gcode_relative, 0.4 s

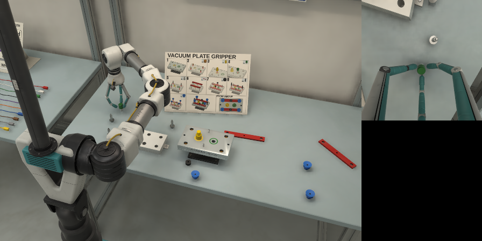R 627 72 42, 0 0 -100, 23 97 0, 33, tips 0 -22 199, 20 11 199, -20 12 199. Base. Camera -611 -688 1246, 69 24 -68, 31 -95 -2

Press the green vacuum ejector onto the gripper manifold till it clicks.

G91 G1 X-0.1 Y1.0 Z-0.4 A0.1 B0.1 C0.1 S4.6
M100 (thumb) 0.0 11.4 -3.5
M100 (index) -13.8 -8.8 -4.5
M100 (middle) 13.7 -8.6 -4.5
